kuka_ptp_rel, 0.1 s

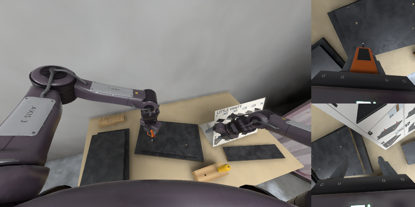R joints 72 83 -103 103 -46 2 -52, 405 -376 928, 17 25 -95, -33 -90 -30, 80. L joints 93 15 -115 101 -65 -2 -34, 410 24 972, 2 -1 -100, -48 -88 0, 42. Torso joints 864. Base. Head 0 50. Camera 129 -3 1571, 64 0 -77, 0 -100 0

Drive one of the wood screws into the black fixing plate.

R: GRIP(80.0)
L: GRIP(31.8)
